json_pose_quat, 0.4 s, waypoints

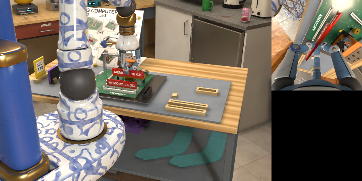R 398 112 131, 0 -1 -100, 93 37 0, 1, tips 0 -12 145, 4 4 145, -6 4 144. Base. Camera -520 -761 638, 67 61 -43, 67 -74 -2
{"arm": {"position": [0.398, 0.112, 0.131], "rotation": [0.003, 0.561, 0.827, -0.002], "gripper": 0.001, "thumb": [0.000, -0.012, 0.145], "index": [0.004, 0.004, 0.145], "middle": [-0.006, 0.004, 0.144]}, "base": [0.000, 0.000, 0.000]}

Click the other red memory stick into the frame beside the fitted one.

{"arm": {"position": [0.382, 0.149, 0.089], "rotation": [-0.001, 0.561, 0.828, -0.001], "gripper": 0.041, "thumb": [0.000, 0.018, 0.123], "index": [-0.030, -0.017, 0.106], "middle": [0.028, -0.017, 0.107]}}
